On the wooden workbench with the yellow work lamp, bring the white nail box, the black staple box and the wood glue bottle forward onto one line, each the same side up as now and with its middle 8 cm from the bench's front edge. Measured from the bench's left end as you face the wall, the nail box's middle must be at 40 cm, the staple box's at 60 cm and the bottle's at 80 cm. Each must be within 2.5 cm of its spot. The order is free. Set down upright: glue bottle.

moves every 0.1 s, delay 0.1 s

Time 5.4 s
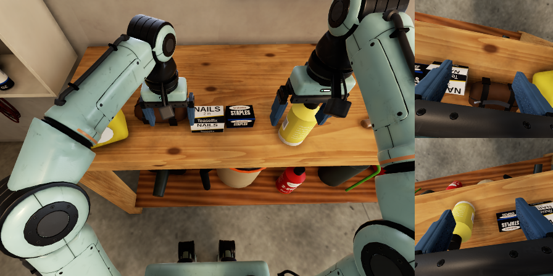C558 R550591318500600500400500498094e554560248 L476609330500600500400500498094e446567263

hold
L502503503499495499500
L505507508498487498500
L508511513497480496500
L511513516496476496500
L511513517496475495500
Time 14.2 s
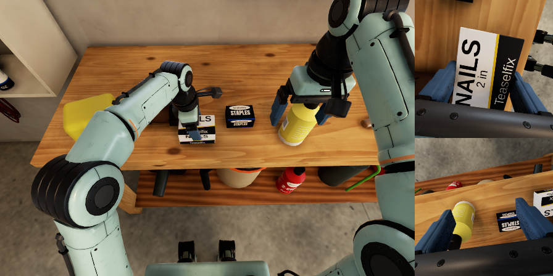C558 R550591318500600500400500498094e554560248 L486637343517598508503507400079e449569268

L431500497
L431500501
L436502502
L443504502
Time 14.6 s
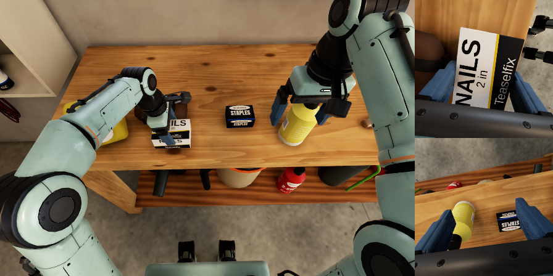C558 R550591318500600500400500498094e554560248 L465638341517598507503507400079e441568264

L454510501
L465515501
L479517500
L490516500
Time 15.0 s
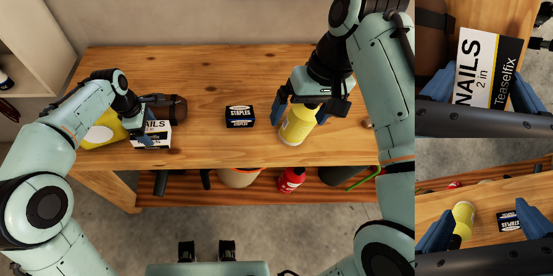C558 R550591318500600500400500498094e554560248 L451641342517598507503507400079e438569264

L497510500
hold
hold
hold
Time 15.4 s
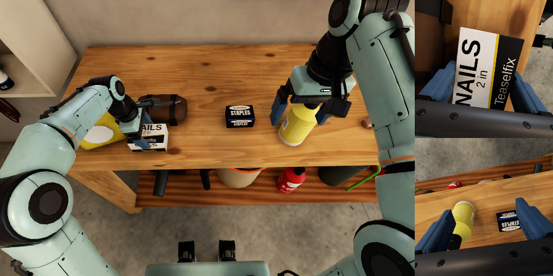C558 R550591318500600500400500498094e554560248 L449645342517598507503507400079e437570265

R509500510504503500470 L500501500500500500515
R520501521508506499500
R532501535513510498500
R540502544516512498500 L500499500
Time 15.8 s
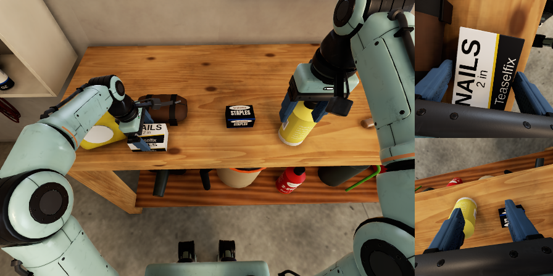C558 R555591323501600506400500503064e554560249 L449645342517598507503507400094e437570265

R544502549518513498500 L498489499
R545501549519513498500 L495476498
R541501544518512498500 L494461495
R535500537515511498500 L493452491
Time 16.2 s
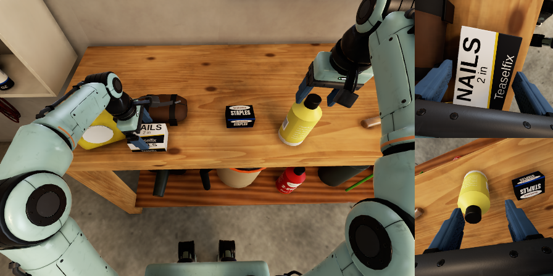C558 R569592338505597525401501517064e554562254 L447639341517598507503507400094e437569263

R523500525510507498500 L494447485
L495448479
L497455477
R501499501501500500500 L499464478
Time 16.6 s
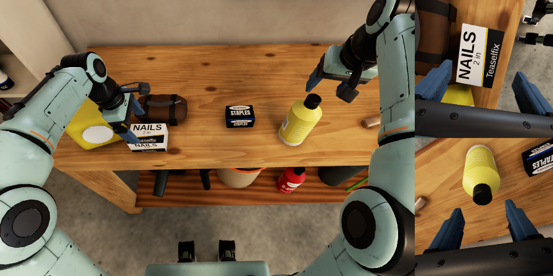C558 R574592344508594533403501523064e554563256 L446625337517598507503507400094e435567259

L500478484
R500500500
hold
hold
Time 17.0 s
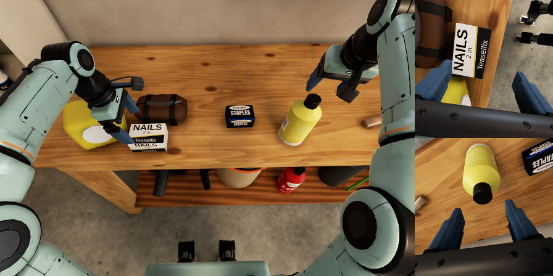C558 R574592344508594533403500523064e554563256 L446617332517598507503507400094e433565253

R500500500
hold
R500505502
R501515505
R501526508
R502533510
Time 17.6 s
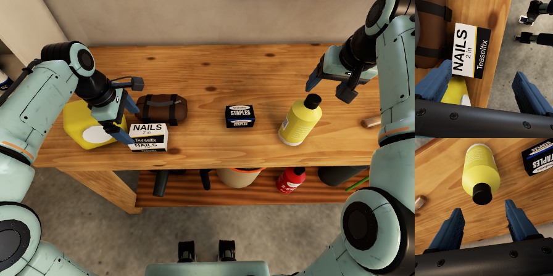C558 R574594345508594533403500523064e554563256 L446617332517598507503507400094e433565253

R502533510
R503530510
R502525509
R502519507
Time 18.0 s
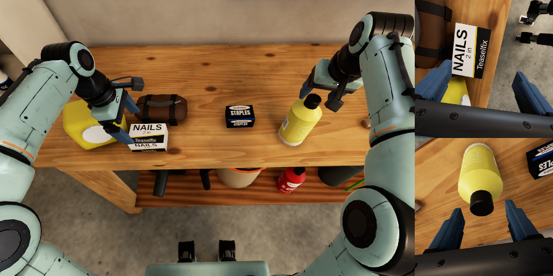C558 R575604348508594533403500523064e554563256 L446617332517598507503507400094e433565253

R501513504
hold
hold
hold
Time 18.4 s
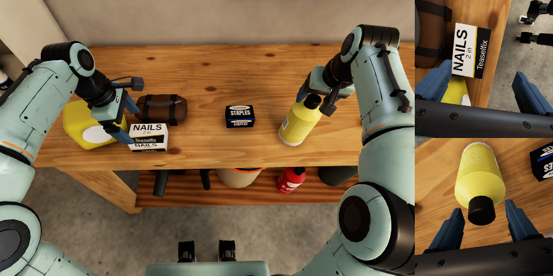C558 R575609349508594533403500523064e554563257 L446617332517598507503507400094e433565253

R500500500500500500472
hold
hold
R499500501500500500494
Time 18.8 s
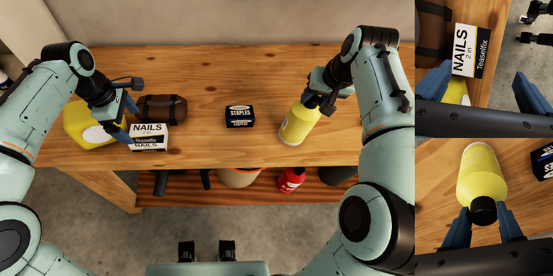C558 R576609349508594533403500523040e554563257 L446617332517598507503507400094e433565253

R499497501 L500499500
R499492501
R500485500
R500478500 L500500500
R500478499
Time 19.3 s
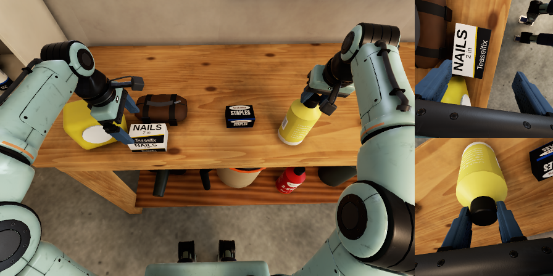C558 R575607349508594533403500523040e553564258 L446617332517598507503507400094e433565253

R499482500
hold
R500495500
hold
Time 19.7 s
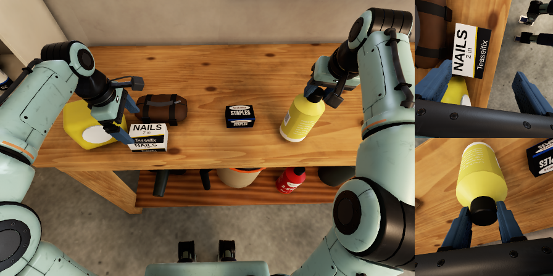C558 R575602349508594533403500523040e553564259 L446617332517598507503507400094e433565253

hold
R489498498e494498496
R476498496
R459498495
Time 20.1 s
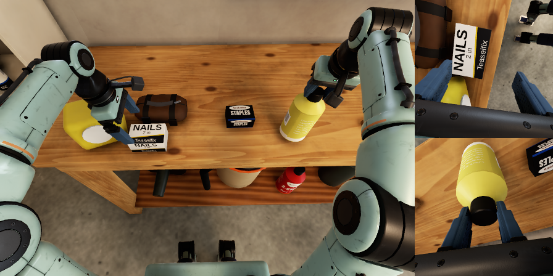C558 R574602349508594533403500523040e552564259 L446617332517598507503507400094e433565253

R450498494
R446501493
R448504493
R456510494
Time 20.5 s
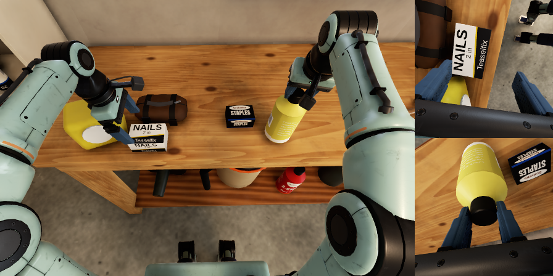C558 R557602347508594533403500523040e547561254 L446617332517598507503507400094e433565253

R467514495
R480516497
R490515498
R497510499
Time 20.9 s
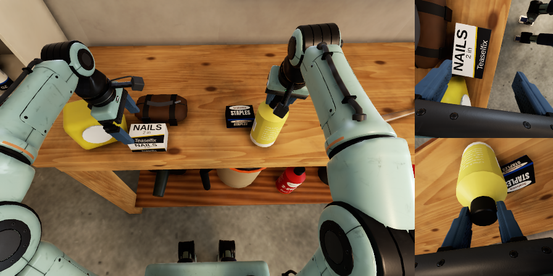C558 R549607346508594533403500523040e545561252 L446617332517598507503507400094e433565253

hold
hold
hold
R500501500500500500524 L513503505500500498500
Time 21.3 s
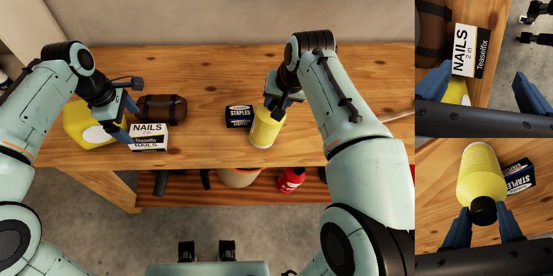C558 R548609346508594533403500523040e545561252 L446617332517598507503507400094e433565253

L527506511500500495500
L544511519499500491500
R500499499500500500530 L555513525499500489500
R500491497e497499498 L562515528499500488500
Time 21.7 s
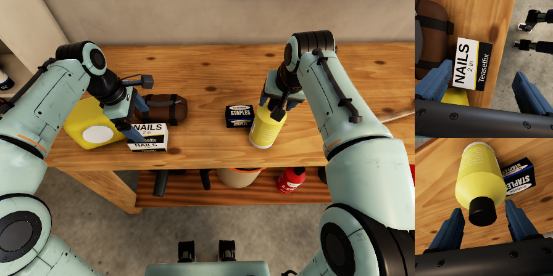C558 R548609346508594534403500523092e545560252 L456620337524597506503506400094e437566258

R499480494 L566516529499500487500
R498469489 L567516529499500486500
R497462482 L568516530499500486500
R498462475 L568516530499499486500
